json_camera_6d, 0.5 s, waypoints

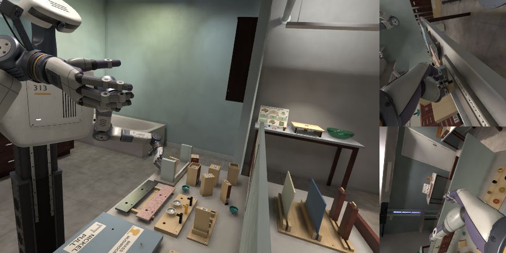R -147 -108 426, 89 -13 44, 41 65 -64, 96, tips 15 -12 123, 21 106 124, 4 106 125, -13 107 122, -28 104 102. L -126 249 1166, 73 66 -17, 41 -23 88, 6, tips 15 -34 124, 24 -56 126, 6 -54 125, -10 -43 57, -22 -41 51. Base. Camera 579, 11 -96 -24
{"right": {"position": [-0.147, -0.108, 0.426], "rotation": [0.203, -0.749, -0.631, 0.412, 0.650, -0.638], "gripper": 0.096, "thumb": [0.015, -0.012, 0.123], "index": [0.021, 0.106, 0.124], "middle": [0.004, 0.106, 0.125], "ring": [-0.013, 0.107, 0.122], "little": [-0.028, 0.104, 0.102]}, "left": {"position": [-0.126, 0.249, 1.166], "rotation": [-0.550, 0.713, 0.435, 0.407, -0.226, 0.885], "gripper": 0.006, "thumb": [0.015, -0.034, 0.124], "index": [0.024, -0.056, 0.126], "middle": [0.006, -0.054, 0.125], "ring": [-0.010, -0.043, 0.057], "little": [-0.022, -0.041, 0.051]}, "base": [0.000, 0.000, 0.000]}

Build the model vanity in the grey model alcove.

{"right": {"position": [-0.147, -0.108, 0.426], "rotation": [0.203, -0.749, -0.631, 0.412, 0.650, -0.638], "gripper": 0.096, "thumb": [0.015, -0.012, 0.123], "index": [0.021, 0.106, 0.124], "middle": [0.004, 0.106, 0.125], "ring": [-0.013, 0.107, 0.122], "little": [-0.028, 0.104, 0.102]}, "left": {"position": [-0.121, 0.255, 1.166], "rotation": [-0.521, 0.727, 0.447, 0.412, -0.245, 0.878], "gripper": 0.000, "thumb": [0.014, -0.041, 0.122], "index": [0.023, -0.053, 0.124], "middle": [0.006, -0.049, 0.122], "ring": [-0.010, -0.043, 0.057], "little": [-0.021, -0.041, 0.052]}, "base": [0.000, 0.000, 0.000]}
